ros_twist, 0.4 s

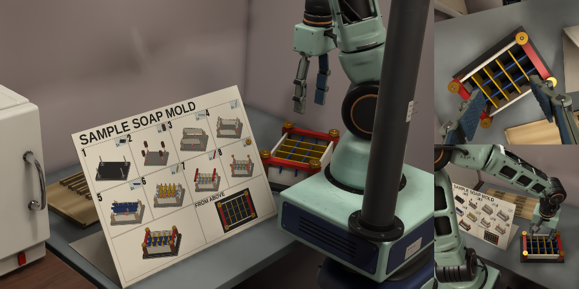R 321 -212 212, 0 0 -100, -4 100 0, 70. Base. Camera -543 996 796, 62 -65 -43, -71 -70 3

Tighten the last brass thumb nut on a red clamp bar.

finished: true
